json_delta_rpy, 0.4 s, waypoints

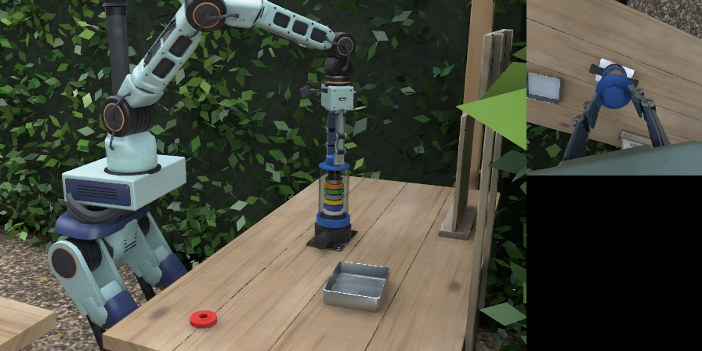R 536 187 1001, -1 0 -100, -50 86 0, 60. Base. Camera 877 -1240 1344, -34 90 -26, 93 35 -1

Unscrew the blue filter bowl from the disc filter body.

{"arm": {"position": {"x": -1.2, "y": -0.7, "z": -1.7}, "rotation": {"roll": 0.2, "pitch": 0.2, "yaw": -37.6}, "grip": 0.56}, "base": {"forward": -0.1, "left": 0.0, "turn_left": 0.0}}
